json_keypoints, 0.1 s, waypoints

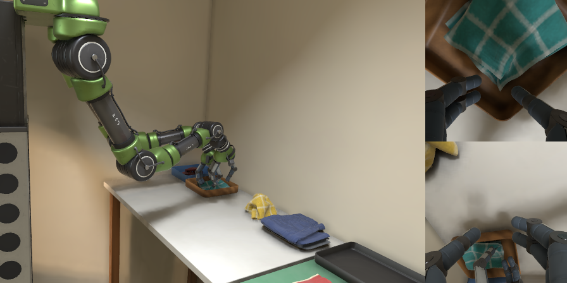R 656 13 912, 6 21 -98, -100 -1 -7, 41, tips 0 -29 145, 12 28 147, -12 29 147. L 660 154 852, -4 5 -100, 68 -73 -6, 40, tips 0 29 145, 12 -27 147, -12 -28 146. Base. Camera -37 -1337 1376, 42 89 -20, 91 -42 6
{"right": {"points": [647.9, -12.7, 1028.9, 685.9, 12.9, 913.9, 625.4, 12.2, 909.8], "thumb": [0.0, -29.2, 145.4], "index": [11.5, 28.4, 146.7], "middle": [-11.5, 28.5, 146.8]}, "left": {"points": [664.8, 148.6, 971.4, 680.3, 132.4, 849.8, 639.8, 176.1, 853.5], "thumb": [0.0, 29.2, 145.4], "index": [11.5, -27.4, 146.6], "middle": [-11.5, -27.7, 146.2]}, "base": [0.0, 0.0, 0.000]}

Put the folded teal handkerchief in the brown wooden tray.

{"right": {"points": [647.9, -12.1, 1029.5, 685.9, 13.0, 914.4, 625.6, 12.4, 910.2], "thumb": [0.0, -29.4, 145.5], "index": [11.5, 29.3, 146.6], "middle": [-11.5, 29.1, 146.8]}, "left": {"points": [664.9, 148.5, 978.9, 680.4, 132.3, 857.3, 640.2, 175.9, 860.9], "thumb": [0.0, 28.5, 145.8], "index": [11.5, -27.8, 146.7], "middle": [-11.5, -27.9, 146.1]}, "base": [0.2, 0.0, 0.000]}
